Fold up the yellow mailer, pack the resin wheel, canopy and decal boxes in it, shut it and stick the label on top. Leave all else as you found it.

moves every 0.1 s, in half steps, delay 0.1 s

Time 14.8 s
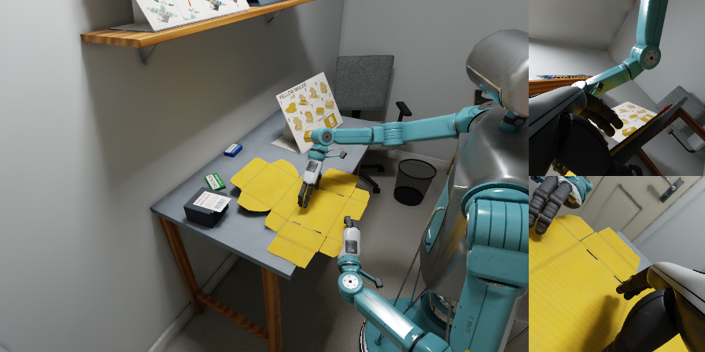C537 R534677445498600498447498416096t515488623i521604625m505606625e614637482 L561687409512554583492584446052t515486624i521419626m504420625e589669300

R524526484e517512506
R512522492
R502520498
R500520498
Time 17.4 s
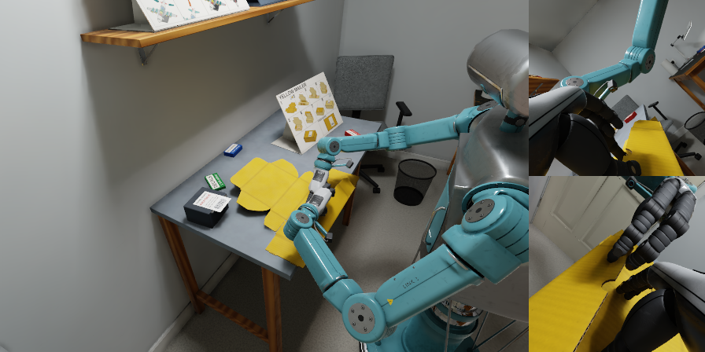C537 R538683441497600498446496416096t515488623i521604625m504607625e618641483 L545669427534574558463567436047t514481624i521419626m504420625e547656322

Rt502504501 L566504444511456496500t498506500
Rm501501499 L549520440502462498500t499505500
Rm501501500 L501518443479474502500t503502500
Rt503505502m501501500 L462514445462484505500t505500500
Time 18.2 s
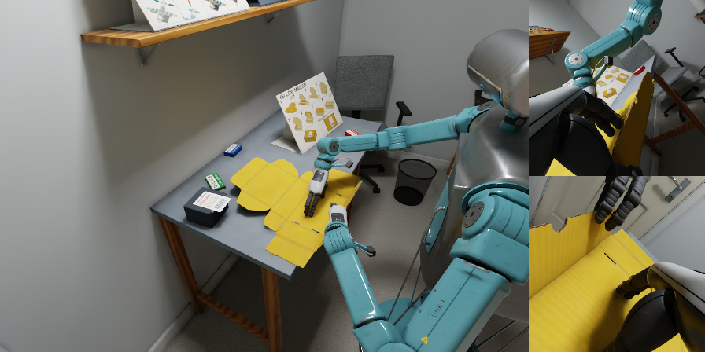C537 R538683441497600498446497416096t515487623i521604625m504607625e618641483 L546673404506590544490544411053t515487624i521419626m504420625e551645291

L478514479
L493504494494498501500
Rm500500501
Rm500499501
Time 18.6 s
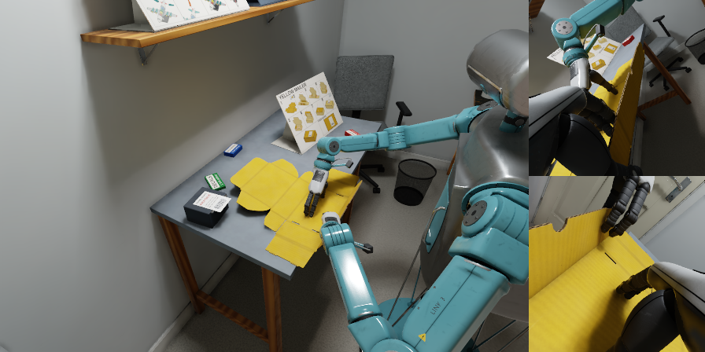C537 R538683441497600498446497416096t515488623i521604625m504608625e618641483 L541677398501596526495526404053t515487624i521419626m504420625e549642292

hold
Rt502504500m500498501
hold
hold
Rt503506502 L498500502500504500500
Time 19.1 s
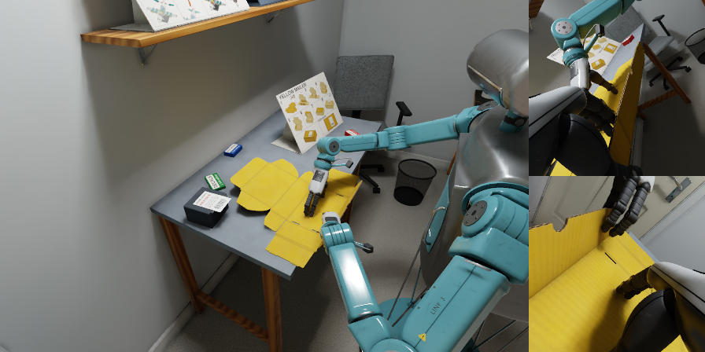C537 R538683441497600498447497416096t515487622i521604625m504608625e618641483 L541677398501596526494526404053t515487624i521419626m504420625e549642292

Rm501497502 L493498503498522500500
L491496504498540502500
Rt502507502 L490492508499548506500
Rt502506501m500498501 L490490508500550508500
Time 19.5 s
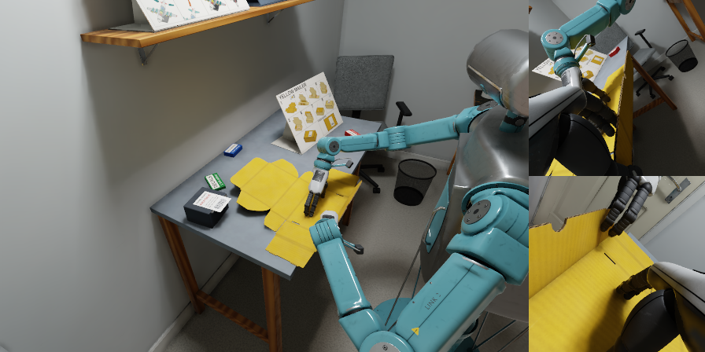C537 R538683441497600498447496416096t516487622i521604625m504607626e618641483 L540676398505597524471525408053t515487624i521419626m504420625e544641296

L490488510502552511500
Rm500497501 L492488511500552512500
L493490513497550514500
Rt502506502 L494490517499548516500
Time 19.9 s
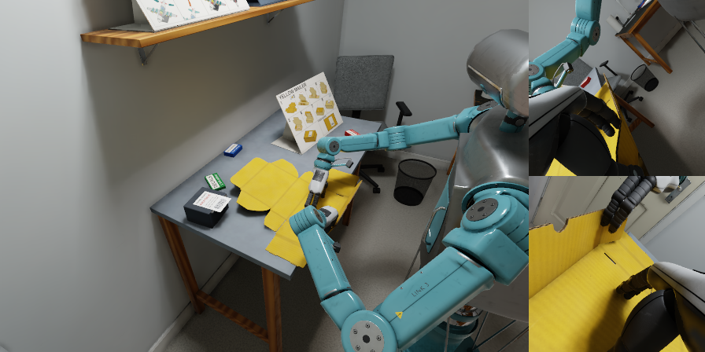C537 R538683441497600498447497416096t516488622i521604625m504607626e618641483 L539673400506597523440522423053t516487624i521419626m504420625e540641304

L496490530498542520500
L499488545498534522500t499499501
Rt502506501 L508492561499520514500
Rm500497500 L519498569501502504500
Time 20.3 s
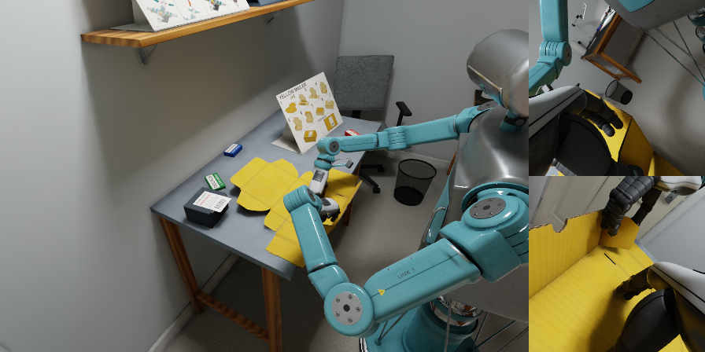C537 R538683441497600498447496416096t515487622i521604625m504606626e618641483 L538671408498598521418511443053t516488625i521419626m504420625e535640318

L533508568502486500500
Rt501505501 L543518558504476499500
L545522538507468497500t499498499
L541520520507468495500
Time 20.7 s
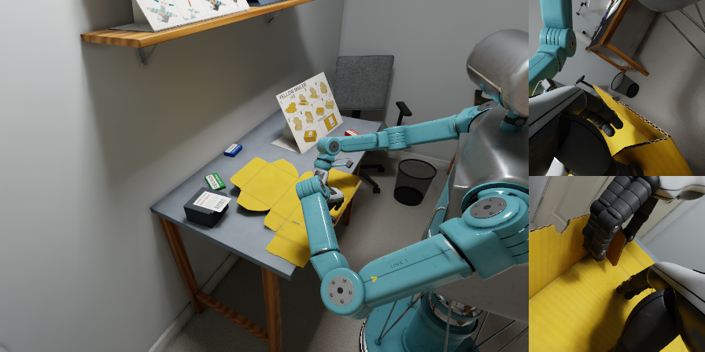C537 R538683441497600498447497416096t515487622i521604625m504607625e618641483 L547674422495597523428512432053t515487625i521419626m504420625e536645328

L525512509505480497500
L504500501502496498500
Rm501496502 L474470489498518502500
L452440476493534503500
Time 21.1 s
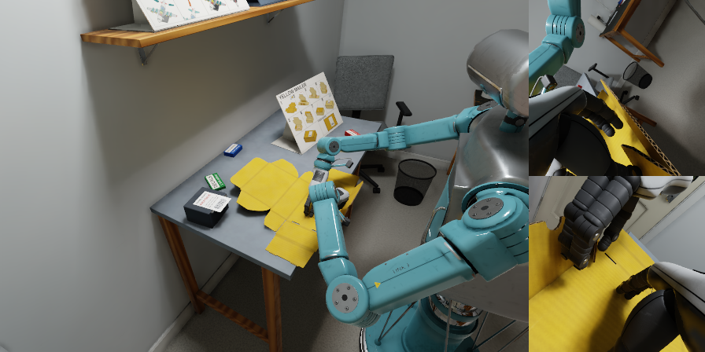C537 R538683441497600498447497416096t515487622i521604625m504607625e618641483 L550674422495597524432514428052t514486624i521419626m504420625e538647326

Rm501495502 L448420465495534503500
L451422461498522500500t501500500
L436460475510500490500
L416502491523478478500
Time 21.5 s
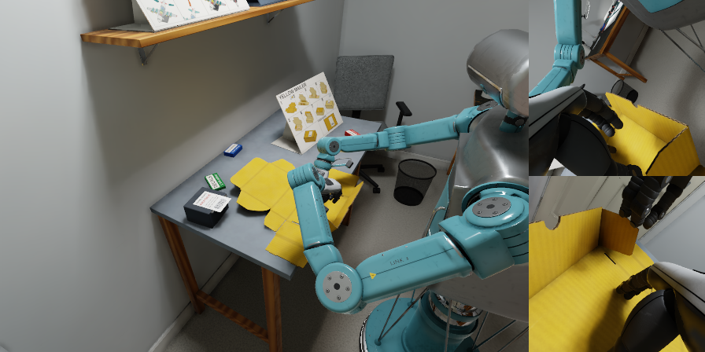C537 R538683441497600498446497416096t515487622i521604625m504607625e618641483 L539658415498597524420513442052t515486624i521419626m504420625e532637328

L406526499528468473500
L406528501530466471500
L407528504530466471500
Rm501495501 L408528502530468473500
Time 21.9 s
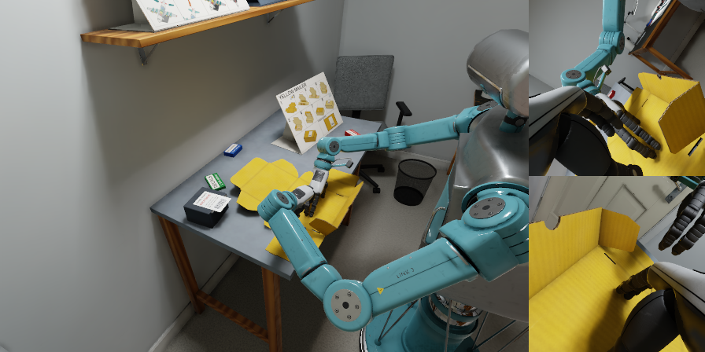C537 R538683441497600498446497416096t515487622i521604625m504607625e618641483 L520662416510589544440541432052t515486624i521419626m504420625e535642322

L408528502530468473500
L408530502530466471500
L409530504530466471500
Rm501494501 L411528505530466473500
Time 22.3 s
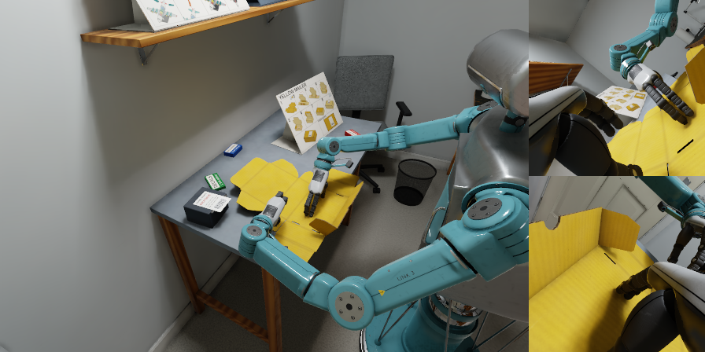C537 R538683441497600498446497416096t515487622i521604625m504607625e618641483 L500668417515573566468567433052t515486624i521419626m504420625e538647327

L424524505525472478500
L444524505518478483500
L473532511510488492500
L495540513
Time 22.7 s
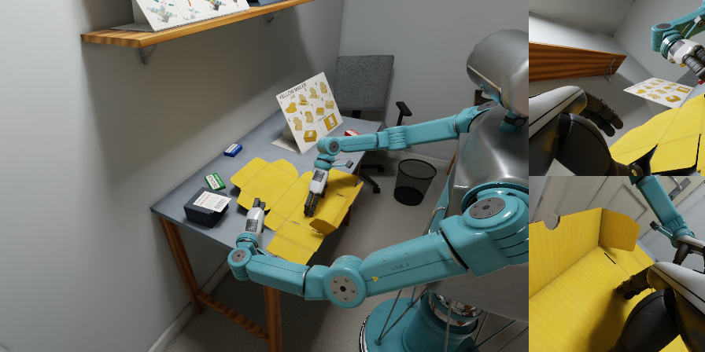C537 R538683441497600498446497416096t515487622i521604625m504607625e618641483 L486672418511559580492581442052t515486624i521419626m504420625e538646338

L502528511498498500500
Rm501494502 L501510504
hold
hold
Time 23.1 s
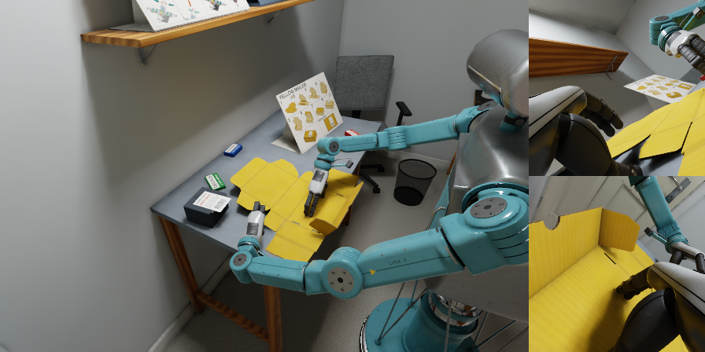C537 R538683441497600498446497416096t515487622i521604625m504607625e618641483 L487677420510559580492581442052t515486624i521419626m504420625e537645343

hold
hold
Rm500494501
hold
hold
hold
hold
hold
Rt501506501
hold
hold
Rm501494502
hold
hold
Rm501493501
Rt500505501
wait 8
L502504509
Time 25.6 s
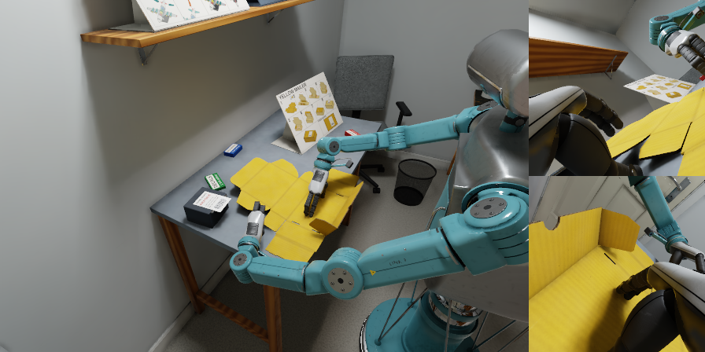C537 R538683441497600498446497416096t515487622i521604625m504606625e618641483 L487677419510559580492581442052t515486624i521419626m504420625e537645343

L507506514
L511506518
L511502518t500501500
L516488513494500501500
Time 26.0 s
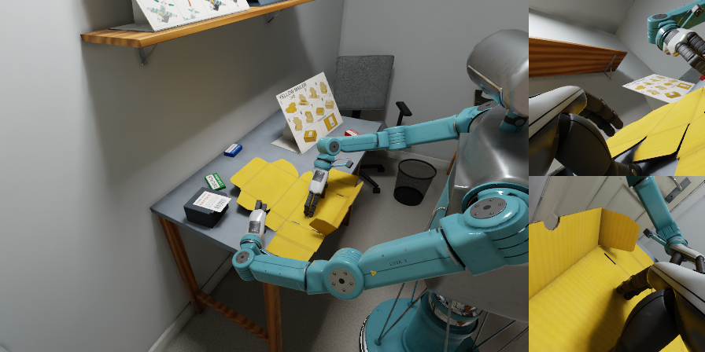C537 R538683441497600498446497416096t515487622i521604625m504606625e618641483 L489677422510559580492581441051t515485624i521419626m504420625e538646343

L523470509485500501500e514526442
Rm501494502 L535454517479502502500
L547448532477504503500
L551454549474506505500
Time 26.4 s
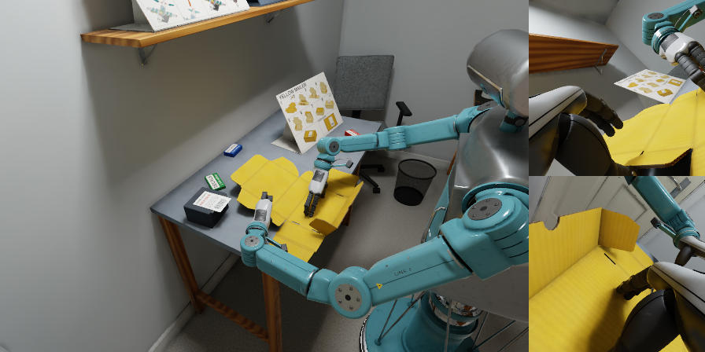C537 R538683441497600498446497416096t515487622i521604625m504606626e618641483 L496669426510570570490571430053t514488624i521419626m504420625e540650332

L549468561474508505500t501499501
Rm501494501 L544488566477508503500
L539506569481506502500
L532522562485504501500t502498500
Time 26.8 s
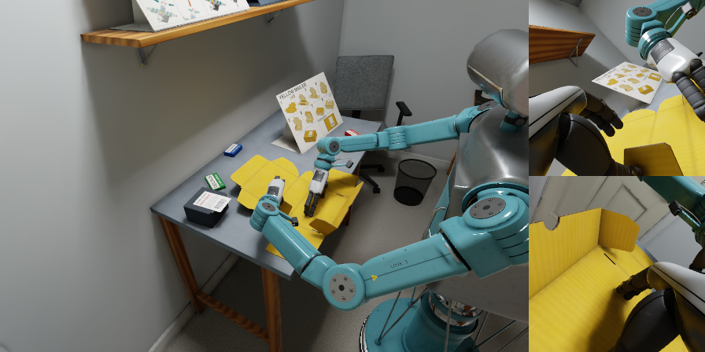C537 R538683441497600498446497416096t515487622i521604625m504606625e618641483 L506666439511582556484557420054t514489625i521419626m504420625e537645338

L522532553487502502500t502497500
L511536539489500502500
L505532526491500502500
L502520511
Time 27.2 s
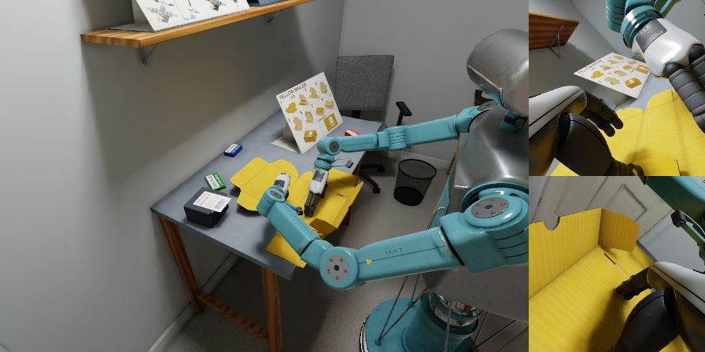C537 R538683441497600498446497416096t515487622i521604625m504606625e618641483 L509672448510586550483551416052t516486625i521419626m504420625e537645345

L496504499500498500500t500499499
L488474471509498498500e493500464
L475452440517500497500e490502437
L461460419521498496500t499501500
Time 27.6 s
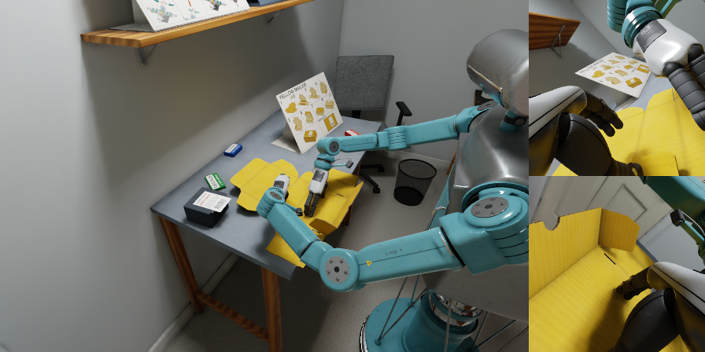C537 R538683441497600498446497416096t515488622i521604625m504606625e618641483 L508670444510584553483554417050t516485624i521419626m504420625e537644344

Rm501495501 L457480412521494496500t499502500
L484496399517492497500
L519506386511492498500
L539510379509492498500
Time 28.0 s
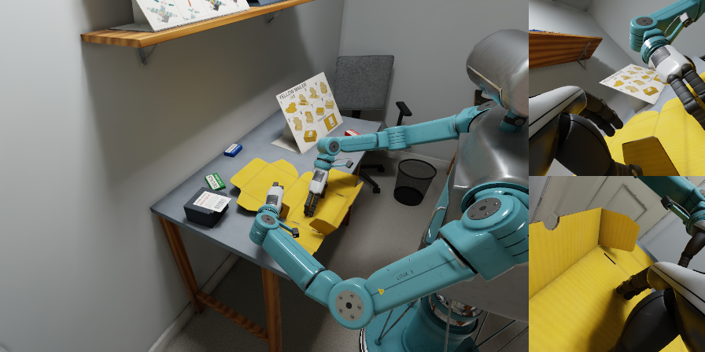C537 R538683441497600498446497416096t515488622i521604625m504606625e618641483 L503665424509576564488564424052t515486624i521419626m504420625e539648327

L543510380509492498500e560512373
L542514382511492498500e567502379
L544520382511490498500e579498391
L544530384511490498500
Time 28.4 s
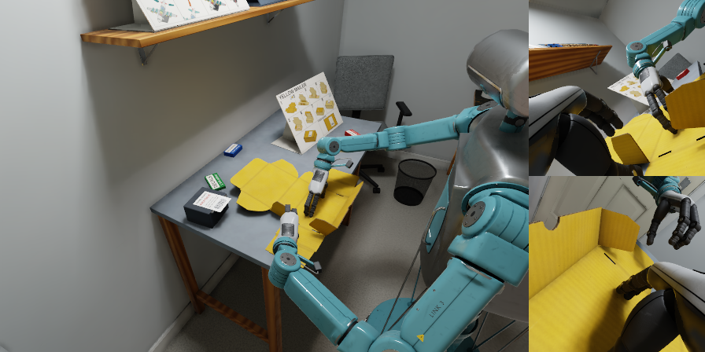C537 R538683441497600498446497416096t515488622i521604625m504606625e618641483 L513668395504571570495570429052t515487624i521419626m504420625e556651294

L538538391511490498500
L525552415513488498500
L513562447511490498500
L502568480506494499500
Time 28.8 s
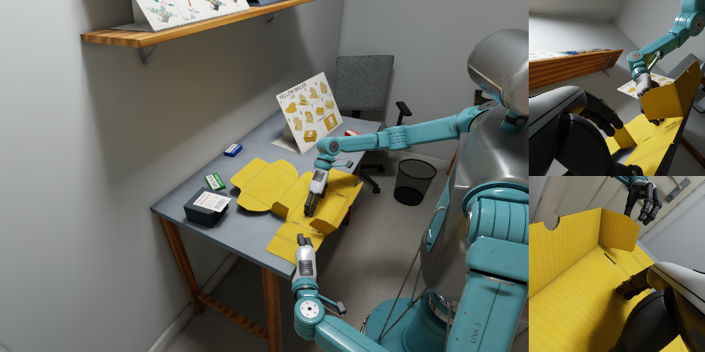C537 R538683441497600498446497416096t515488622i521604625m504606625e618640482 L519676378499565576500576435052t515487624i521419626m504420625e571653284

L498566502
L498544508e498514518
hold
hold
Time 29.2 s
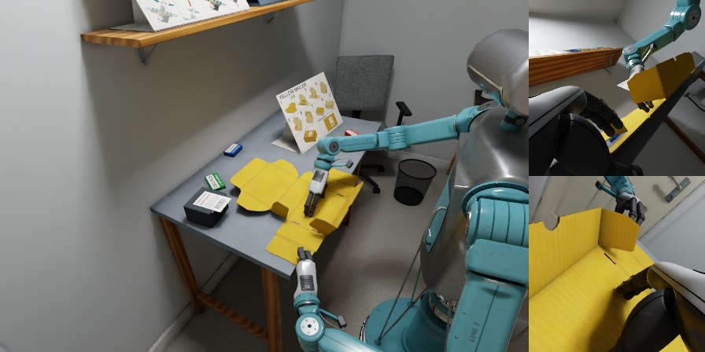C537 R538683441497600498446497416096t515488622i521604625m504606625e618640482 L519687377498564577501577436052t515487624i521419626m504420625e576659289

hold
hold
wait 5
L491500527
L484496550
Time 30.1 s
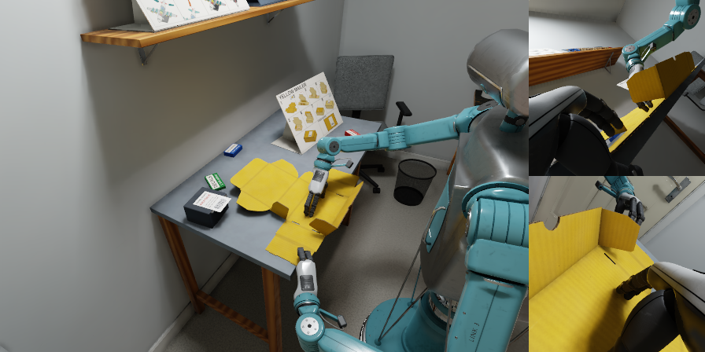C537 R538683441497600498446497416096t515488622i521604625m504606625e618640483 L519687378498564577501577436052t515487624i521419626m504420625e574659290

Rm501495502 L488476540496504499500
L494452519492508498500
L500426518488514500500
L504406531484520501500e426442481
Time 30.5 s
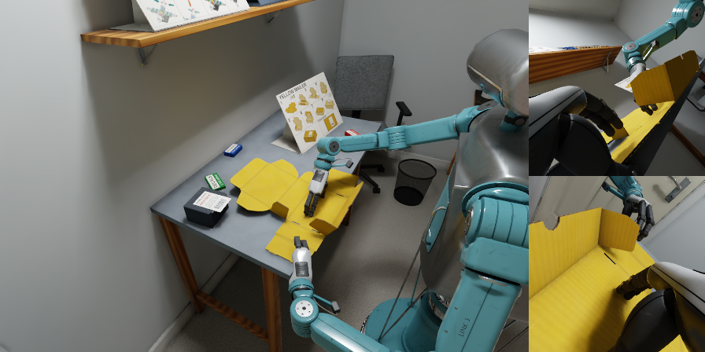C537 R538683441497600498446497416096t515488622i521604625m504606626e618640483 L517681385500566575500575434053t515487624i521419626m504420625e569658291

L508402551481524502500e412438501
L509410565481526502500
L517420579481526504500t500498501
Rm501495501 L523432586479526504500
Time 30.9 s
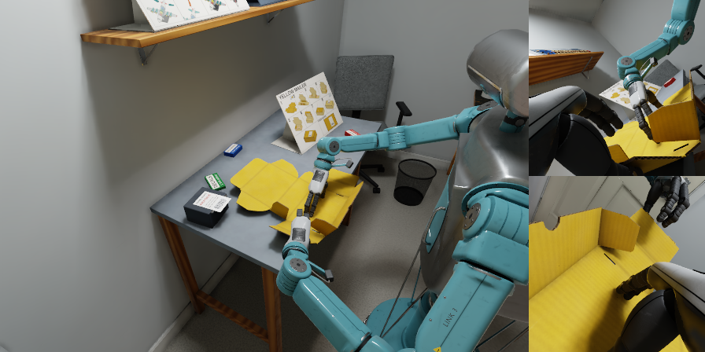C537 R538683441497600498446497416096t515488622i521604625m504606626e618641483 L520662394511576564487565425054t515489624i521419626m504420625e552646291

L536448593478526506500
Rt501505501 L548464595480524506500t500497500
L553482592480516508500t500497500
Rm500495501 L547496579480508508500t500499500i500498500m500498500
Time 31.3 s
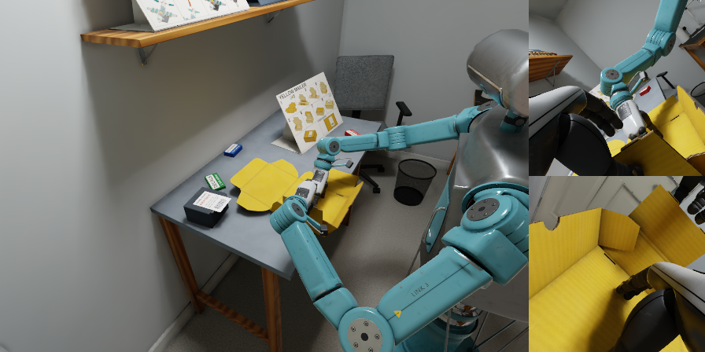C537 R538683441497600498446497416096t515488622i521604625m504606626e618641483 L528651413518586548469552420054t515488625i521419626m504420625e537641310

L523500537487504505500
L495500495t500501499i500497500m500497500
L481500474t500502499m500497500
Rm501495501 L479498471t500503499i500498500
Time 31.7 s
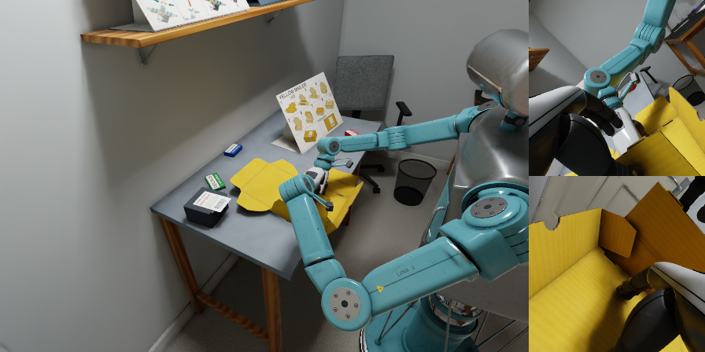C537 R538683441497600498447497416096t515488622i521604625m504606625e618641483 L533650421516591538464542417056t515488625i521417626m504418625e533639320

L478492469t500503500i500498500m500498500
L476482467t500503500
L486460481
R504516501t500507501i500499500m501492500 L496446499e485472501
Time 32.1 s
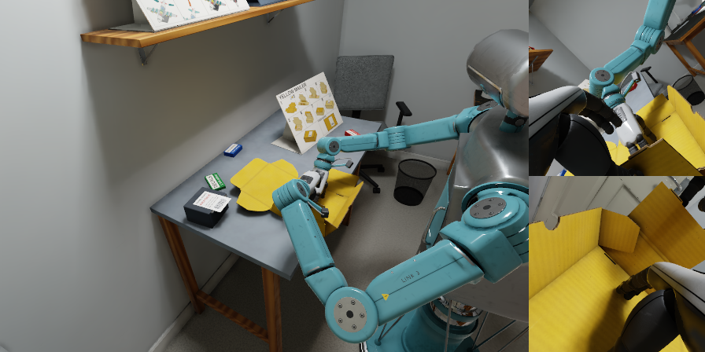C537 R538683441497600498446497416096t515488622i521604625m504606625e618641483 L528647414516591539464542417063t515493624i521415626m504415625e533636314

R505496503t500505501i500501500m501494501 L501462504
R507472506t500507501i500501500m501492500 L499490504498502502500t501499500
R507460514t500502501i500502499m500497500 L496512507487506512500
R513468519t500498501m499502500 L493522513477510522500
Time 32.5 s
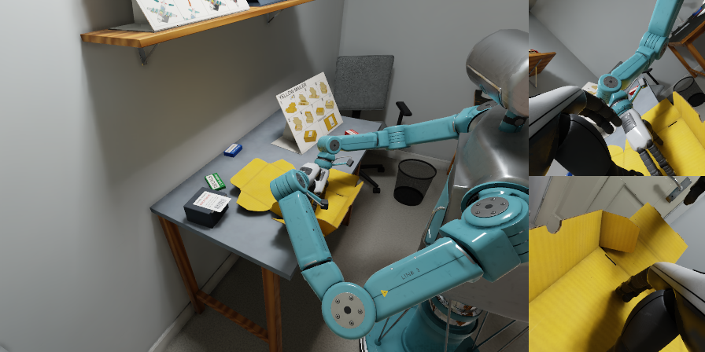C537 R539680442498600498447497416093t515494623i521603625m505599625e619639485 L528641414515592537462540416063t515493624i521415626m504415625e531632317

R511486516m499504500 L496518511480508516500
R503496507 L497508504493504507500
hold
Rm500501500
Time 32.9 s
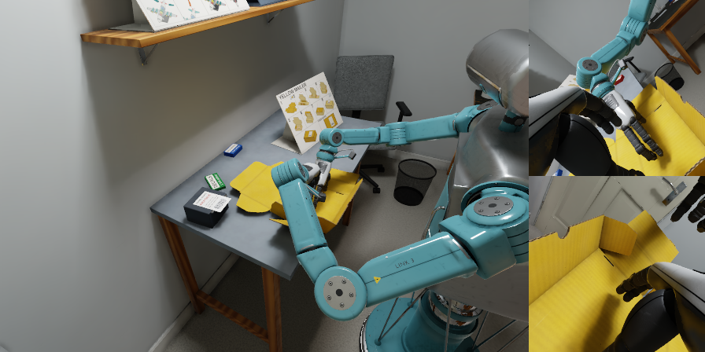C537 R541677444498600498447497416096t515491624i521603625m504602625e620638486 L527644416508596527455527415063t515493624i521415626m504415625e529630321

R500500500
hold
L502500500
hold
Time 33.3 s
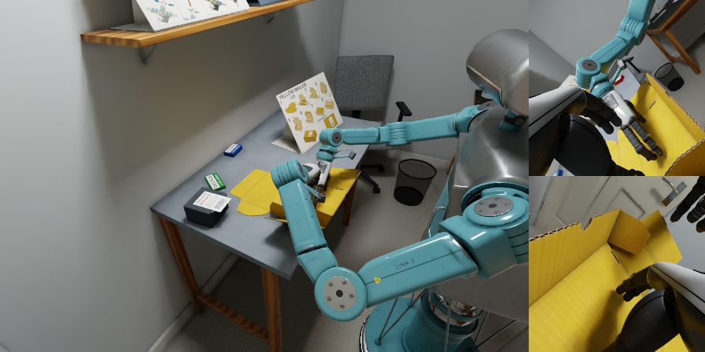C537 R541677444498600498447497416096t515491624i521603625m504603625e620638486 L527644416508596527455527415063t515493624i521415626m504415625e529630321

L502502502
hold
hold
L500500500
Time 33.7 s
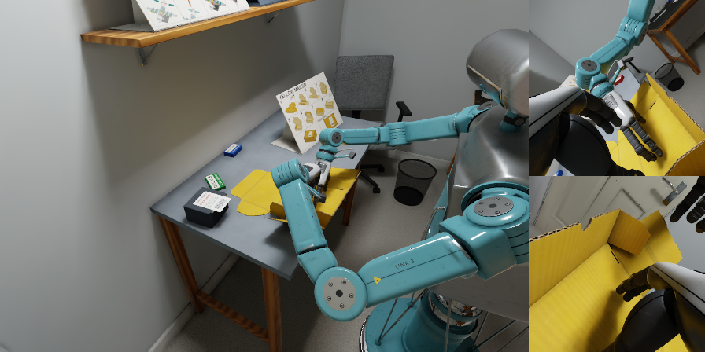C537 R541677444498600498447497416096t515491624i521603625m504603625e620638486 L527644416508596527455527415063t515493624i521415626m504415625e529630321

R503496505t500502501i500497501m500498500 L499506504493504507500
R511486516 L496520511478510520500
R515476526t500504501i500495501m500496500 L496526518472512525500t500501500i500498500m500498500
R519476528t500509502i500494501m500498500 L500524518478510520500
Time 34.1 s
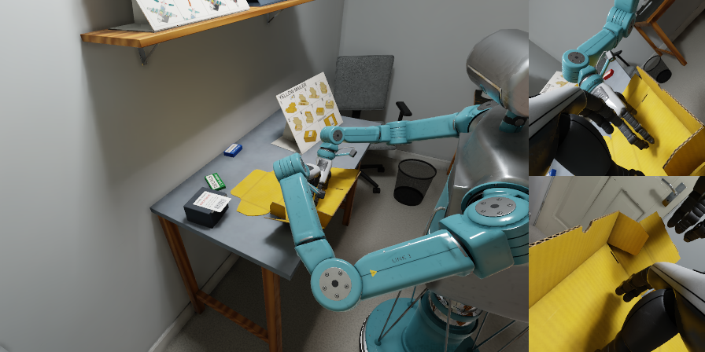C537 R543674447498600498447497416092t515493625i521600626m504601625e622637488 L526648418498599514448511415064t515493624i521414626m504414625e527627327

R521480529498504500500t500501500i500499500 L505520517485508513500t500503501i500496500m500496500
R526484532498508502500t500502499i500498499m500496500 L510516520t500503500
R531488537498510502500i500498499m500495500 L514514523t500504500i500496500m500496500
R533490537498512502500t500502500i500497500m500495500 L514514521m500497500
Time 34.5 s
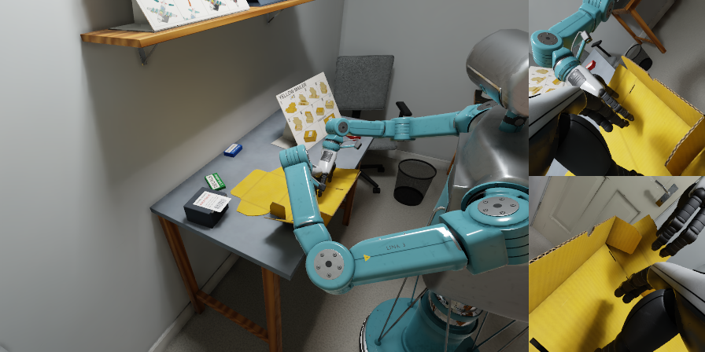C537 R547670453497600497443496418085t515497625i521596626m504597625e626636492 L528651421493599508445502417070t515496624i521411626m504411625e527626333

R531490537496512501500t500504500i500495500m500495500 L516512522t500505500i500496500m500495500
R533490537496512501500t500504500m500496500 L514512521
R533488539497512504500i500496500m500495500 L514512521t500505500i500495500m500496500
R533490537497512504500t500503500i500497500m500496500 L514512521m500497500
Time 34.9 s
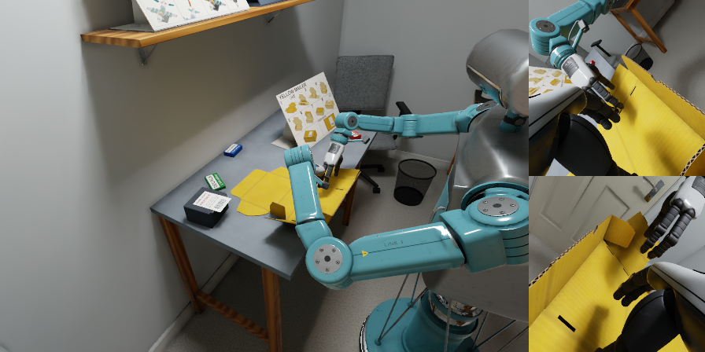C537 R554668461495600495436493423075t515502625i521591625m504592625e636636497 L531654426493599508445502417080t515501624i521406626m504406625e527628336

R531490537496510501500t500504500i500495500m500495500 L514512521t500504500i500495500m500495500
R531490537496510501500 L516512522t500503500
R525492529498508502500t500504500 L514512521t500504500i500496500m500495500
R513496515i500498500m500499500 L514512521t500503500
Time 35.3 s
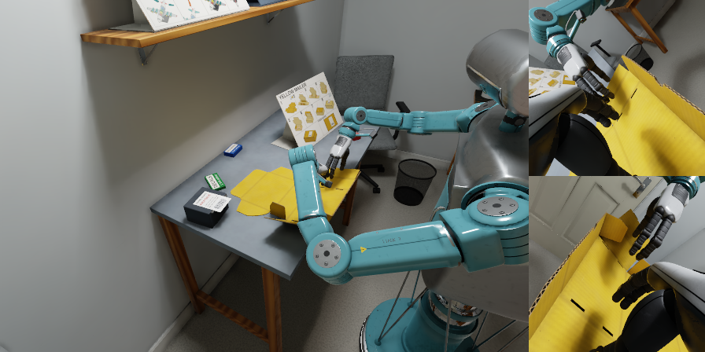C537 R561665469493599493430490429066t515505625i521586625m504586625e647635501 L534656430493599508445502417091t515506624i521400626m504401625e528629340

R502500502500502500500t500511500i500492500m500496500 L511534516
Rt500501500i500499500m500499500 L505572507
Ri500503500m500501500 L500592502
R500500500 L500586500
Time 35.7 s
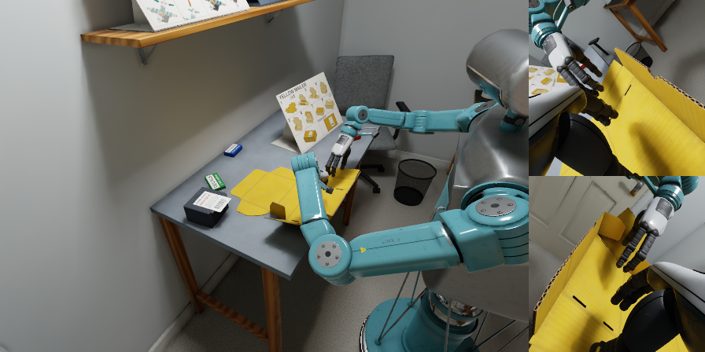C537 R562665470492599493429489430060t515510625i521583625m504585625e649634501 L535670433493599508445502417096t515508624i521398625m504398625e531636342

Ri500502500m500501500 L500570500e512524492
Re501492504 L500556500
L498542498
L500532498
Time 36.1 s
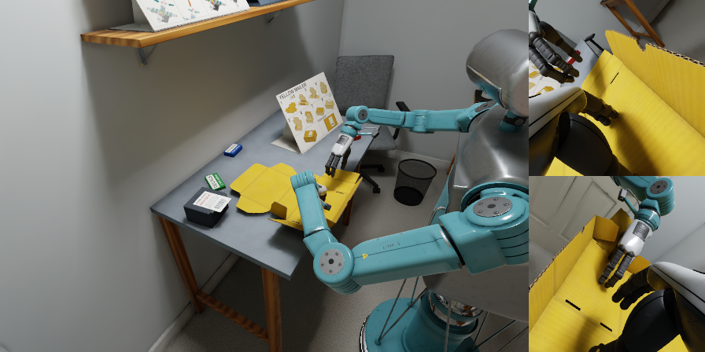C537 R562665470492599493429489430063t515508625i521585625m504586625e649634502 L536682433493599508445502417096t515508624i521398625m504398625e533639341

L500522500
hold
L498518498
hold
Lt501497501
Lt501498501
Lt501494502i500503501m500501501
R497500504 Lt500490502i500505501m500503500
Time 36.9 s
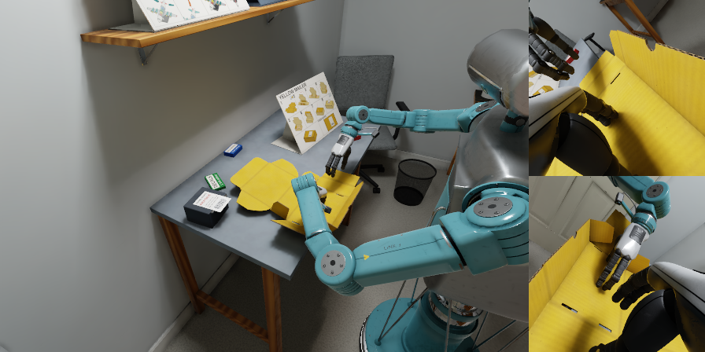C537 R562665470492599493429489430063t515508625i521585625m504586625e649633502 L536683433492599508445503417096t515511624i521398626m504399625e534640341

Lt500488503i500507502
Li500505501
Lt501492503i500503501m500502501
Lt501494502i500501500m500501501
